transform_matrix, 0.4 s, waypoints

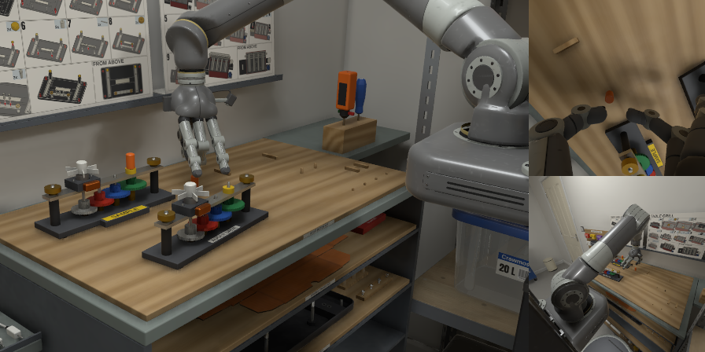R 685 62 956, -7 4 -100, -84 54 8, 29, tips 0 -27 158, 30 125 157, 0 24 160, -30 125 157. Base. Camera -183 1071 1375, 53 -79 -32, -82 -57 4
matrix: -0.541 -0.839 -0.067 0.685 -0.841 0.539 0.036 0.062 0.006 0.076 -0.997 0.956; gripper: 0.029; thumb: 0.000 -0.027 0.158; index: 0.030 0.125 0.157; middle: 0.000 0.024 0.160; ring: -0.030 0.125 0.157
base: 0.000 0.000 0.000

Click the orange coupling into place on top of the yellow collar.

matrix: -0.548 -0.835 -0.055 0.692 -0.837 0.547 0.039 0.053 -0.003 0.068 -0.998 0.940; thumb: 0.000 -0.028 0.158; index: 0.030 0.124 0.157; middle: 0.000 0.025 0.160
